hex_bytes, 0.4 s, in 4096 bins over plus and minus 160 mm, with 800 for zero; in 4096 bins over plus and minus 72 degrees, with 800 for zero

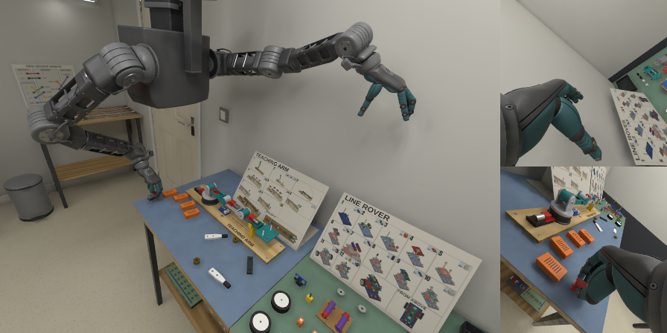R -409 694 936, -1 100 1, 82 1 -57, 15, tips 15 32 124, 23 62 125, 6 62 125, -10 40 62. L 406 140 658, 25 96 15, -84 14 52, 96, tips 15 12 123, 21 -106 124, 4 -106 125, -13 -107 122. Base. Camera 1591, 5 47 88, 100 -10 0

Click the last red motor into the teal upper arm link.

9C8AEE6117FF80260AFE98008008008008008008008008008008077DB800800800800800800000800800800800800800800800800800800800800800800
